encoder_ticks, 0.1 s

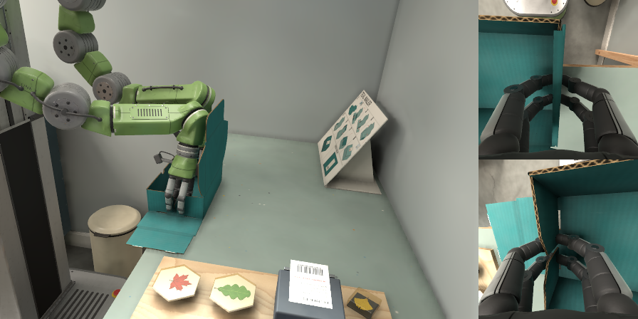R joints -25 0 48 41 33 -126 -20, 464 -76 846, -11 -27 -96, 1 96 -27, 0, tips 18 -10 146, 18 3 143, -18 2 142, -18 -11 146. L joints -6 -13 46 67 42 -122 -42, 467 159 857, 1 0 -100, 0 100 0, 4, tips 18 8 143, 18 -12 143, -18 -13 143, -18 7 143. Torso joints 795. Base. Camera 726 -888 1381, -11 91 -41, 99 15 7
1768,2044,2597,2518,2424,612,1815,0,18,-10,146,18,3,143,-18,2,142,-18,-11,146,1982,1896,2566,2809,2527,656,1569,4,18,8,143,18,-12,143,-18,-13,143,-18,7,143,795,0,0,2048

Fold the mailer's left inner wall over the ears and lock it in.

1768,2048,2595,2514,2424,610,1816,0,19,7,137,18,-16,132,-18,-20,128,-18,17,131,1982,1907,2547,2798,2514,678,1556,0,18,1,140,18,-1,139,-18,-1,139,-18,-6,137,794,0,0,2048
